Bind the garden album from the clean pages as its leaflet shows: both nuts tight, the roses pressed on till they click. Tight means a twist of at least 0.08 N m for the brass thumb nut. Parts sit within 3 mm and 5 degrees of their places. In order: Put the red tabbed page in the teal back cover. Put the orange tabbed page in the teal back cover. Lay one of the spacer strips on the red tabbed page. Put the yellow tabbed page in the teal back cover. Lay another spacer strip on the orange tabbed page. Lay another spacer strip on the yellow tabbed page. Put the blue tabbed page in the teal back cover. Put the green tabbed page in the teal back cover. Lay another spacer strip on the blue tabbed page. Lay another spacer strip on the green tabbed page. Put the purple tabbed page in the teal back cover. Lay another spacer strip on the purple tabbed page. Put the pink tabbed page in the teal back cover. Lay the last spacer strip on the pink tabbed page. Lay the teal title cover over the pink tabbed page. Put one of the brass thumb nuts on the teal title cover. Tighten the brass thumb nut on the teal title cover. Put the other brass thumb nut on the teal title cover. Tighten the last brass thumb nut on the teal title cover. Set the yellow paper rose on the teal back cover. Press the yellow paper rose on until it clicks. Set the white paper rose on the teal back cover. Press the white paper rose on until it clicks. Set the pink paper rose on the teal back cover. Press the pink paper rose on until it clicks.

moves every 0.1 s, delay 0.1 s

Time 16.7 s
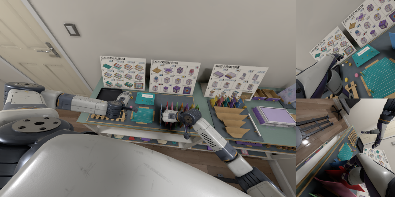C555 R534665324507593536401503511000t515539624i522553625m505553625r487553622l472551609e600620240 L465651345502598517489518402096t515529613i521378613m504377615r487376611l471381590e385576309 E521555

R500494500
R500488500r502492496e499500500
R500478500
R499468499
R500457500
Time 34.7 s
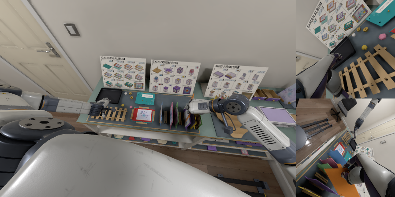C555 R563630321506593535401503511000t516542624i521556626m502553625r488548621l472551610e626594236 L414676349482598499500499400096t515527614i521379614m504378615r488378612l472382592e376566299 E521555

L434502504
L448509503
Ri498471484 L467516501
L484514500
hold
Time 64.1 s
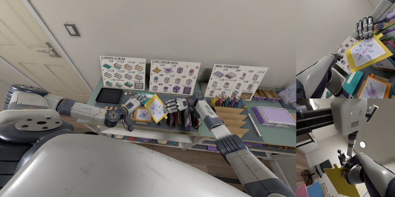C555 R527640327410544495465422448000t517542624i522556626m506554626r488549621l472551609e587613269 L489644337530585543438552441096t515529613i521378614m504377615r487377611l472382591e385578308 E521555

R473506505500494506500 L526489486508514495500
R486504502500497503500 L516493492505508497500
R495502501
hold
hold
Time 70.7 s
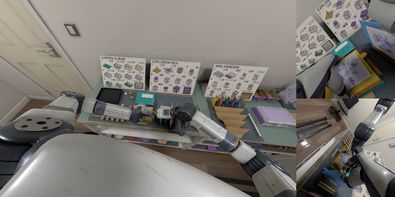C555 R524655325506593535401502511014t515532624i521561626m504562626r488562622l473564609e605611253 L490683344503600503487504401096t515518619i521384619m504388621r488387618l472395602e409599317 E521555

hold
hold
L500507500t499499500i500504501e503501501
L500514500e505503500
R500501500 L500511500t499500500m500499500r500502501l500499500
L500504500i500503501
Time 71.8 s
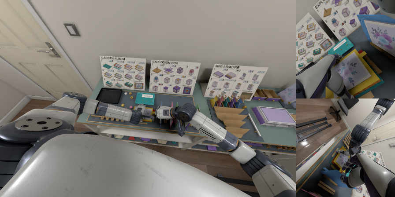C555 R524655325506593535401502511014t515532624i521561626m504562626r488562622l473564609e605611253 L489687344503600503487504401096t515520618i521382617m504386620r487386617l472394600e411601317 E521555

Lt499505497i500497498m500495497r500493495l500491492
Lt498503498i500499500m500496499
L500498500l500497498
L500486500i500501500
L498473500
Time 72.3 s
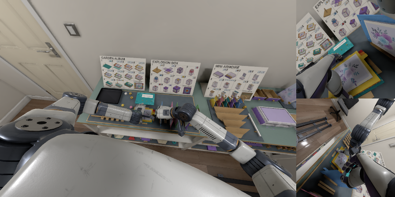C555 R524655325506593535401502511014t515532624i521561626m504562626r488562622l473564609e605611253 L489687344503600503487504401096t515528614i521378614m504378616r487377612l472382591e411600317 E521555

L486463501500499501500
L470462502499498503500e472471501
L453475502499497504500e465468494
L442491502499497505500e462470486
L436501502499497505500e463471481
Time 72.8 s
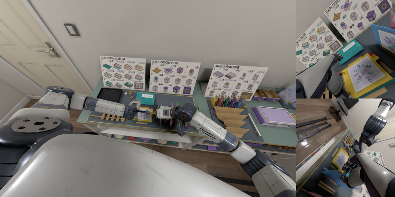C555 R524655325506593535401502511014t515532624i521561626m504562626r488562622l473564609e605611253 L478671345500600503489503401096t515528614i521379614m504378616r487377612l472382591e399589317 E521555

L435504503499497505500e466471480
L436507504499497505500e471472481
L437511504499497505500
L437512504499497505500
L435513504499497505500
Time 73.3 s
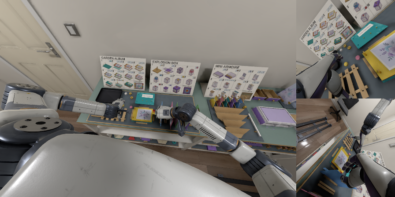C555 R524655325506593535401502511014t515532624i521561626m504562626r488562622l473564609e605611253 L445674346491600501494501400096t515528614i521379614m504378616r487377612l472382591e383575307 E521555

L436513504499497504500
L439513504500497504500
L450511503500498503500
L462508502500499503500
L479504501
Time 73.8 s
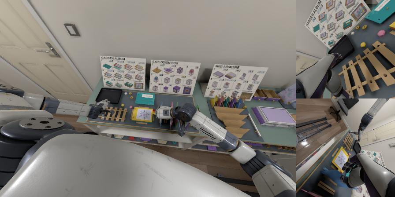C555 R524655325506593535401502511014t515532624i521561626m504562626r488562622l473564609e605611253 L414680348484599500499499400096t515528614i521379614m504378616r487377612l472382591e376567299 E521555

L493501500
hold
hold
hold
R500507500 L500506500t500499500m500501500r500502502l500501501
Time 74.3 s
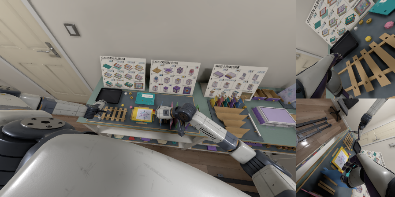C555 R524655325506593535401502511014t515532624i521561626m504562626r488562622l473564609e605611253 L408681348482598500500499400096t515528614i521379614m504378616r487377612l472382591e375566298 E521555

R501514501 L500512500t500497502i500501501m500502501
R501519501 L500515500501500500500t500499501i500502502r500502501
R500519500 L500514501t500497502i500501501
R500517499 L500512500t500500499
R500512499 L500508500t500500499i500501500
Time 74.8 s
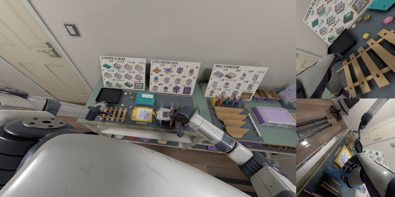C555 R524663325506593535401502511014t515532624i521561626m504562626r488562622l473564609e604612251 L408687348482598500500500400096t515525616i521380615m504380617r487380613l472383592e377570299 E521555

R500506500 Lt500501499
Rt500505500i500494500m500494500r500495500l500496500 L500501500t500499501i500506504m500505503r500505503l500505504
R500500501500500499500 Lt500496503i500509506
Rt500505500i500494499m500494499r500494500l500496500 Li501505503m500505503r500504503l500505504
Rt500504500i500494499m500494499r500494500l500496500 Lt500497502i501504503m500504503r500503503l500505504
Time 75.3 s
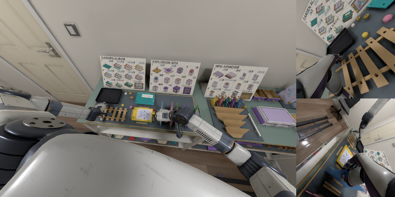C555 R524665325507593535401503511005t515536624i521556626m504556626r488558622l473560609e603613251 L408689348482598500500500400096t515523617i521387620m504384619r487384616l472388596e377572300 E521555

Rt500502500i500495500m500495500r500495500l500496500 Lt500502500i500499500m500504503r500504503
Rt502516494i499493497m500497498r500495500l500493500 Lt500501499m500499500r500506503l500504503
Rt504532483i498485492m500494495 Lt500499500i500501500
Rt507543473i498479488m501490493r501493497 Lt500496501i500504501m500501500r500501501l500499500
Rt506540475r501490495 Lt500496502i500504502r500502501l501500500
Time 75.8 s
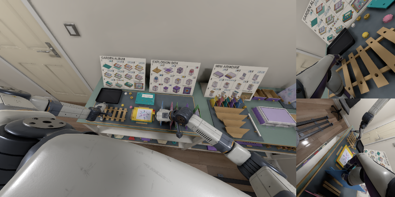C555 R524665325507593535401503511000t515540623i520554625m504554625r487554623l472552609e603613251 L408688348482598500500500400096t515522617i521386620m504386621r488390620l472393600e377572300 E521555

R500499500t506539476i500477488m500488494 Lr500503502l500503502
R500498499 L500498500
R500494500 L500496500
R500488500 L500491500t500499500
R500478500 L502482500
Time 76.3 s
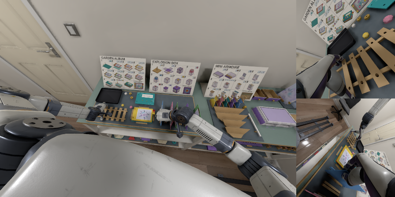C555 R524664325507593535401503511000t514540623i520553625m502553625r486553623l472551609e603613251 L408687348482598500500500400096t515521618i521387620m504388622r488393622l472395602e377571300 E521555

R500468500 L508474500
R500457500 L526474499
R500451500i500474486m503491495r502496498 L545480499e506503510
R500451500 L558489499
R501455500 L563496499
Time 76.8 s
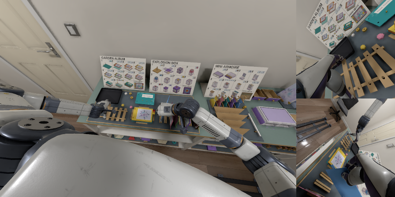C554 R524644325507593536401503511000t517541623i520555625m504552624r488548621l472551609e606608256 L421676348482598501500501400096t515521618i521387620m504388622r488393622l472395602e376567300 E521555

R500464500t503537477r500497499 L564500497
R500475500 L564500498500500499500
R500487500 L564500498e534532524
L561500499e537530524
Rt502537478r501496498 L550500499
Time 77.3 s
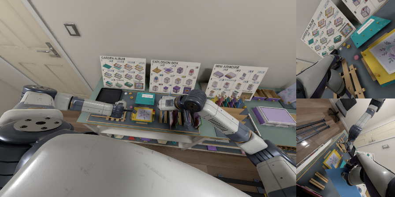C555 R525630325507593535401503511000t517541623i520555625m505552624r487549621l472551609e608603261 L454676347483599501500500400096t515521618i521387620m504388622r488393622l472395602e390582311 E521555

L537500499
L520500499
hold
R499500500 L500500500
hold
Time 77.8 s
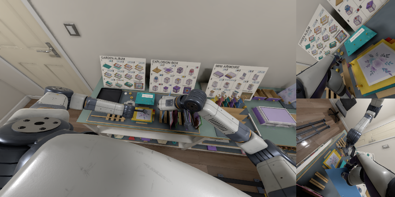C555 R524630325507593535401503511000t517541623i520555625m505552624r488549621l472551609e608603261 L467675347483599501500500400096t515521618i521387620m504388622r488393622l472395602e400590317 E521555

L501501500
Rt501537478i499473486m500491495 L507502499501501499500
L512503499
L510504499501501499500
L504505500
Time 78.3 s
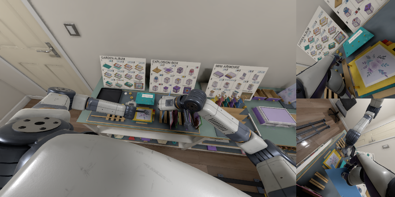C555 R524630325507593535401503511000t517541623i521555626m504552624r488549621l472551609e608603261 L470676346484599502499501400096t515521618i521387620m504388622r488393622l472395602e402592317 E521555

L500506500
L499505500
Rt500537478 L500505500
L500504500
L500503500
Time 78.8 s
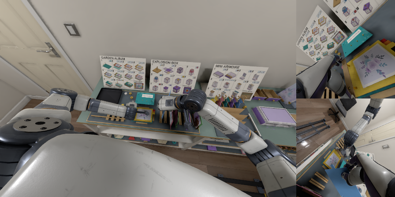C555 R524630325507593535401503511000t516541623i521555626m504552624r488549621l472551609e608603261 L471679346484599502498502400096t515521618i521387620m504388622r488393622l472395602e403594317 E521555

hold
hold
hold
R499499498500497504500 L500509500
R499498497500493509500t499536478i498473485 L500517500
R500499496500490513500 L500514499e506504501
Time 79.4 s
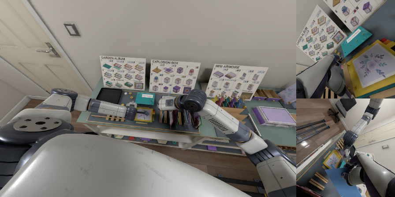C555 R524630325505593535400501510000t516541623i521555626m504552624r488549621l472551609e609603260 L471681347484599502498502400096t515521618i521387620m504388622r488393622l472395602e404594317 E521555

R502499496500488515500 Li500503501
R504500497499487516500 Lt500499500i500501500
R504501499499487517500 L500498500t499501499i500499499m500499499r500499499l500499499
R504504500500487517500 L500486500t503504498i500497498m500496498r500496498l500496497
R505504502500487517500 L500472500501501499500t501506497i500495497m500494496r500494497l500494496
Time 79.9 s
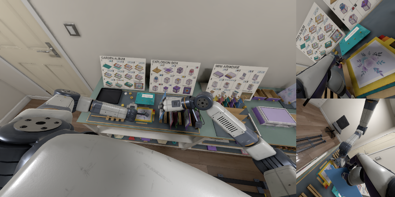C555 R524629323473591532404475489000t516541623i521555625m504553624r488550622l472551609e612604253 L471684346484599502498502400096t515521618i521386620m504388622r488393622l472396602e405596317 E521555

R504505503500487517500 L501457499505509497500t499507496i500491493m500491494r500488492l500488491
R503507503500486518500 L502449497510517495500i500493495
R502508503500486517500 L505450494514523493500i500496497r500491494l500494495e469470490
R501509504500486517500 L509457491515525491500r500495497l499495495e472473488
R500510506500487516500t499536479r501494497 L515465489515525491500i500501500r500497498l499496496
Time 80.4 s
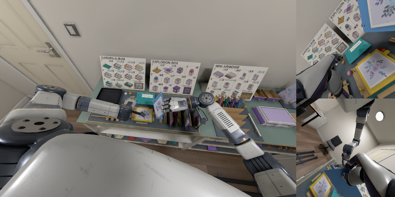C555 R525632324440577521421448468000t516541623i521555625m504553625r488550622l472551609e606610252 L472663346492598517479515403096t515529613i521377613m504378615r487380613l472385594e394585315 E521555

R499512507499487516500 L519470487514525491500
R498512508500487516500 L523474486514525491500
R495513508500486517500 L526477484515526491500
R491514508500486516500 L530481482515526491500
R489514508499487515500 L533484481514524492500
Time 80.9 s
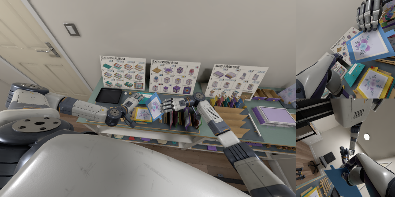C555 R523637327417555504450428452000t516541623i521555625m504553624r487549622l472551609e591614263 L483647340520590540445544429096t515529613i521378613m504377615r487377611l472383592e385577309 E521555

R488512507499489513500 L532487483511520493500e505505504
R488509505500491510500 L527489486508515494500
R492505502500495505500 L516494492505509497500
R497502500t498536479
L501500499
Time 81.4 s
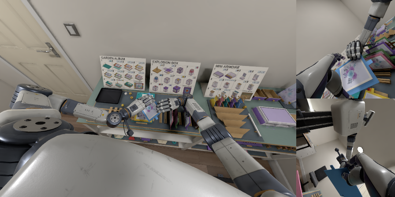C555 R517641329407536488476419447000t516541623i521555625m504553624r487550622l472551609e572609279 L498640332542579545432560458096t515529613i521378613m504377615r487377611l472382592e387580309 E521555

hold
hold
hold
hold
hold
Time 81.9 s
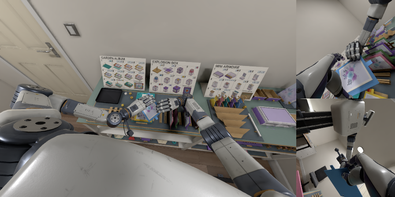C555 R517641329408536488475419447000t516541623i521555625m504553624r487550622l472551609e572609279 L498640332543579545432561459096t515529613i521378613m504377615r487377611l472382592e387580309 E521555

L500500500
hold
hold
L502505506499502500500
Rt497536480i497473485m500491496r501493497 L505509511497504501500
L508512513496505502500
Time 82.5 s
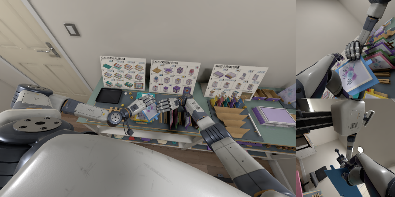C555 R518641329408536488475419447000t516541623i521555625m504553625r487550622l472551609e572609280 L499642334543579543431560459096t515529613i521378613m504377615r487377611l472382592e387580310 E521555

L508514513496505502500
Rt498536479i497473485m501491495r502494497 L508514511497504502500
L507512508t500498501r500503502l500501501
L505508503t500496502i500501501m500501501
L502505500i500503503m500505503r500504503l500502502
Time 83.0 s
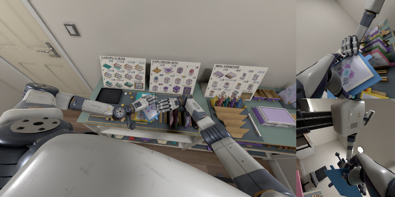C555 R518641329408536488475419447000t515540623i521555625m503553625r487550622l472551609e572609279 L503648339543582537427556461096t515528614i521378613m504377615r488378612l472383593e391582313 E521555

Rt497536479r501492496 L501502499t500496502i500504503r500503502
Lt500499500i500501500m499500500r500504503l500503503
L501500499t500495502i500502500m499500500r500504503
Rr502495497
L501500499t500495503i500502502m500502501l500502501
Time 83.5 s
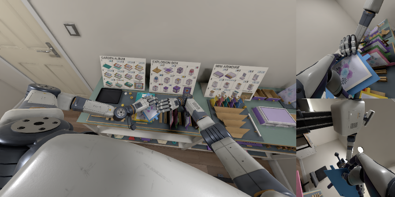C555 R518641329408536488475419447000t515540623i521555625m503553625r486549622l472551609e572609279 L503649339543582537427556461096t515523616i521382615m504381617r488384616l472387596e392583313 E521555

L501500499t501496503i500502502
Rr502492496 L501500498t501494503i500503502m500502501r500502501l500501501
Li500504502m500503501l500501501
Lt501494502i500505502m500503501r500502501l500502502
Lm500502501r500502501
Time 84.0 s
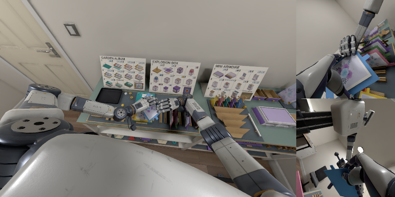C555 R518641329408536488475419447000t515540623i521555625m503552625r488550622l472551609e572609279 L503649338543582537427556461096t514520618i521383617m504384618r488386617l472389598e392583313 E521555

Rr501494497 Li500504502r500502501
Ll500501501
Lt501495502i500504502m500501501
hold
Rt498527486i498478489m501493496r500495498 Lr500502501
Rt498510496i499492497m501498499r500498499
R499499499t500499500i500501500m500501500r500501500l500501500
Rt500497500i500503500m500503500r500504500l500504500
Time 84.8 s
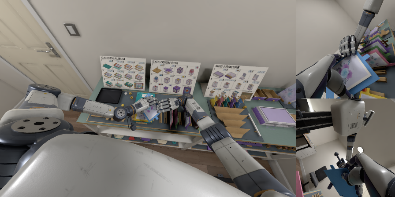C555 R518641329408536488475419447000t515540623i521555625m503553625r487549622l472551609e572609279 L503649338544582537427556461096t514518619i520384617m504386620r487387618l472391599e392583313 E521555

R499499499t499496500i500505500m499505500r500505500l499506500
Rt499490500i500509499m500511500r501512500l500512500
R501499500t499490500i500507500r500512500 L499501500
R512495501t499492500i500503500m501505500l500508500 L495505499t499497501i501505503r500503501
R524491502500501499500t500499500l500504500 L490511498499499500500
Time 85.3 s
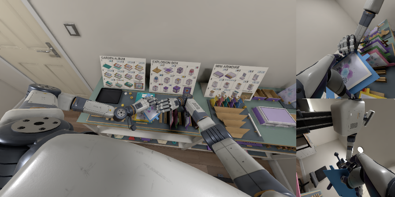C555 R517641329408536488475419447019t515530624i521564625m503563625r488561622l472563609e573609279 L504649338544582537427556461096t516517619i521384617m504386620r487387618l472391599e392583313 E521555

R528491502501505493500t500502501 L488515499496494501500
R525493499500510487500 L490516502493489503500t498498501e503503502
R523495496500514482500e550508460 L491517505491485504500e508505506
R522499493500517479500e551504456 L492520509488480505500
R519502492501519477500e546499457 L493521512485477506500
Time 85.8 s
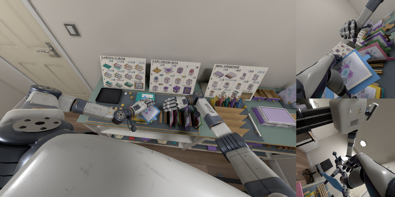C555 R530638329414551500456425451020t515529625i521564625m504564625r488565622l472567609e590611268 L498657339536587535432550447096t515519619i521384618m504386620r487388618l472391599e392585313 E521555

R517504492501519477500e541495459 L494521513484476507500
R516504492501519477500 L494520514484475507500
R515506492500520476500 L494521514484475507500
R515505493500520476500 L494520514485476506500t499496501i500504501
R514506493501519477500 L495520514486478506500
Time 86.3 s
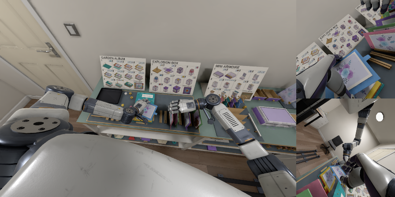C555 R540641326447582524416454472020t515529625i521564625m504564625r488565622l472567609e610608248 L494668345514597519459523412096t514519619i521384618m504386620r487388619l472391599e402591318 E521555

R515507493501518476500 L495519513488481505500
R516508492500518477500 L495516511491486504500e515505507
R517507493500517479500 L496511507495492502500
R515506494501514483500 L498505504498496501500
R511504497501509489500
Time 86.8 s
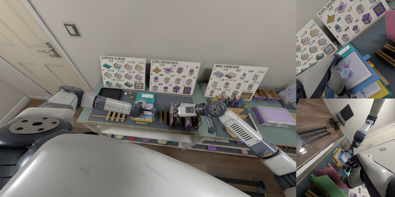C555 R550645323494594535400493503020t515529625i521564625m504564625r488565622l472567609e621600240 L491677350503600503486503401096t514518619i521384618m504386620r487388618l472391599e410594321 E521555

hold
hold
hold
R500505500t501505499i500499500r500497500l500497500 L499502494500501500500
R500510499t502515496i500493498m500497499 L497504487
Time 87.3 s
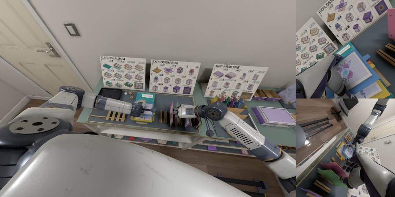C555 R553646322506593535401503511020t515529625i521564625m504564625r488565622l472567609e622599239 L491677350503600503487503401096t514518619i521384618m504386620r487388618l472391599e410595321 E521555

R500515499t501507498i500497499m500499499 L496505484500501500500
R500517499t501514495i500493498m500496499 L496504486500501500500
R500516500t499498501i500501501m500500501 L497504492
R500512500t500506498i500496499m500498500 L499505497
R500507500t499489504i500504502m500500501 L500505499r501504501
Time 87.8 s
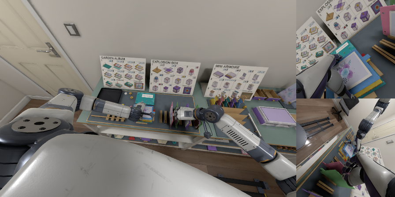C555 R553653322506593535401502511001t516544621i521558624m504561624r488562622l472564609e620601239 L489679344503600503485503401096t514518619i521384618m504386620r487388618l472391599e408596319 E521555

Rt499490503i500503501 L500506500
L500507500
L500507500r500502501
hold
hold
